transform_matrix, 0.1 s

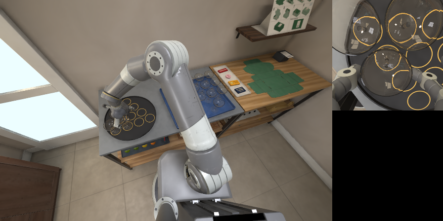R 438 432 113, 3 9 -100, 95 -30 0, 84, tips 0 -57 176, 30 100 174, 0 50 178, -30 100 173. Camera 11 154 859, 55 -3 -84, -5 -100 0
matrix: 0.301 0.953 0.027 0.438 0.949 -0.303 0.086 0.432 0.090 0.000 -0.996 0.113; gripper: 0.084; thumb: 0.000 -0.057 0.176; index: 0.030 0.100 0.174; middle: 0.000 0.050 0.178; ring: -0.030 0.100 0.173

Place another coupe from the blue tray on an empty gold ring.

matrix: 0.301 0.953 0.028 0.437 0.948 -0.303 0.094 0.433 0.098 -0.002 -0.995 0.111; gripper: 0.070; thumb: 0.000 -0.056 0.176; middle: 0.000 0.049 0.178
